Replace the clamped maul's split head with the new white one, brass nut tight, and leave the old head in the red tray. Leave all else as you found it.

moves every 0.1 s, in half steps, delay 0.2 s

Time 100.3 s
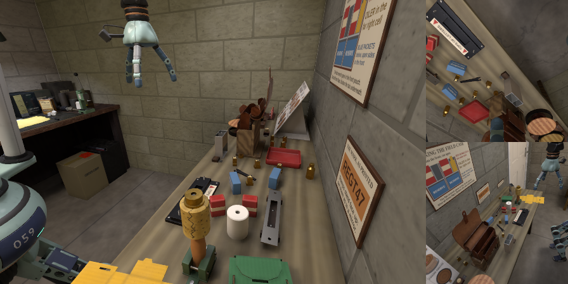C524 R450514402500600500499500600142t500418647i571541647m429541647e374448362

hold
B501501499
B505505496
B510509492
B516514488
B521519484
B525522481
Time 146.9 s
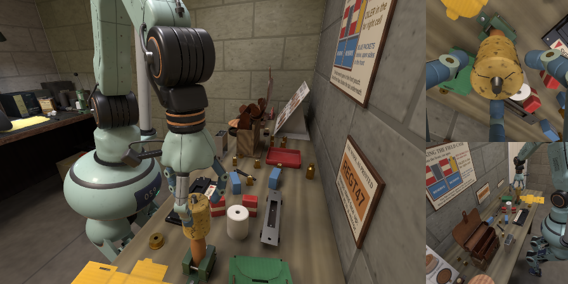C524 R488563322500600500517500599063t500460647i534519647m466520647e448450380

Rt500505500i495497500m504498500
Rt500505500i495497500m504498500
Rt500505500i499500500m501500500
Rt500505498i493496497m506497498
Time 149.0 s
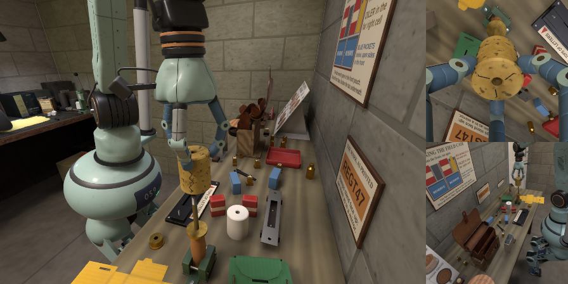C524 R490536324500600499517501599047t500469646i527516646m471516646e441446390

R573502570502498499500
R577504573502494499500
R579506574502492499500
R577506573502492499500
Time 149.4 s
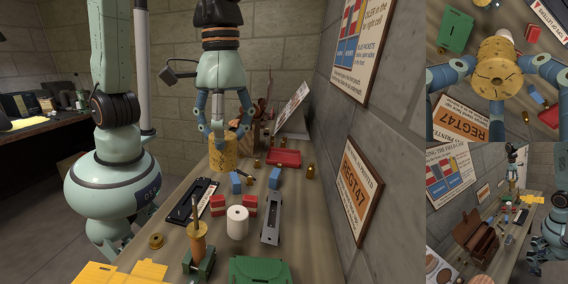C524 R505535338499600500515501599047t500469646i527516646m471516646e442446392

R576504571501492497500
R577504573501492497500
R577504573502492499500
R577504573502492499500t500520492m528486487
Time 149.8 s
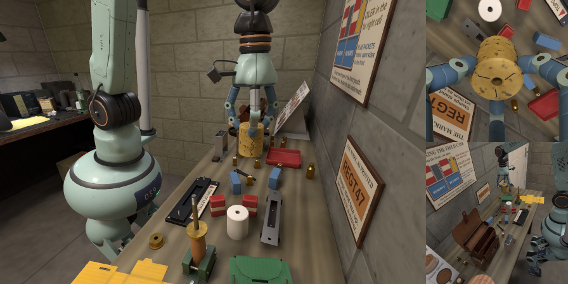C524 R522536354500600499509501600047t500469646i527516646m471516646e447447392

R577504573502492499500
R576504571502492499500
R576504571501492497500
R576506576501492497500
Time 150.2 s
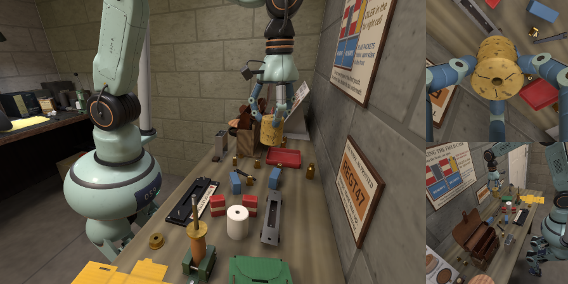C524 R539537371499600500503500600047t500469646i527516646m471517646e457451392

R572506577500492500500
R568510579500492500500
R565512581501492497500
R560516585502492499500
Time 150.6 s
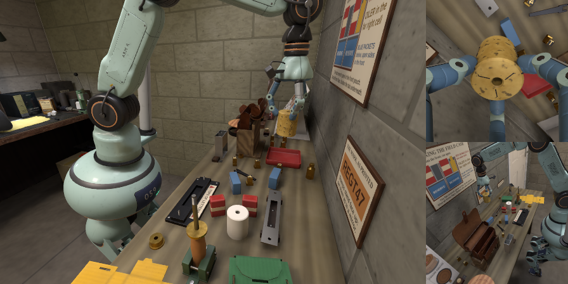C524 R555539387499600499497501600047t500469646i527516646m471517646e470457395

R553518590502494499500
R545522591502496499500
R539526592501496497500
R537532593
